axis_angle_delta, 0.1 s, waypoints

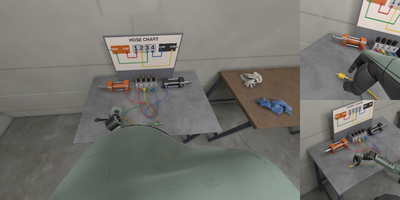R 511 142 71, 18 34 -92, 88 -47 0, 18, tips 20 30 148, 20 83 150, 8 52 89, -13 48 79. Base. Head -20 57. Camera 96 -24 831, 50 -19 -84, -35 -94 0

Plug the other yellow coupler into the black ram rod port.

position: 0.4 0.1 -0.4; rotation: 0.53 -0.75 -0.39 0.1; gripper: 1.8; thumb: 0.0 0.0 0.0; index: 0.0 -0.1 0.0; middle: 0.0 0.0 0.0; ring: 0.0 0.0 0.0
base: 0.0 0.0 0.0
